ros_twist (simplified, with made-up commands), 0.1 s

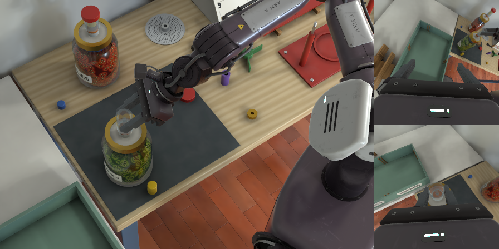R 529 16 237, 48 52 -70, 74 -68 0, 37. L 262 418 353, 63 -27 -73, -13 -96 25, 110. Base. Camera 42 554 1433, 26 -44 -86, -82 -57 4

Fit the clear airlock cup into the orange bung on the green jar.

right_twist: {linear: {x: 0.005, y: -0.001, z: 0.006}, angular: {x: 0.01, y: -0.02, z: -0.01}}
right_gripper: {position: 0.054}
left_twist: {linear: {x: 0.000, y: 0.000, z: 0.000}, angular: {x: 0.00, y: 0.00, z: 0.00}}
left_gripper: {position: 0.110}
cmd_vel: {linear: {x: 0.000, y: 0.000}, angular: {z: 0.00}}
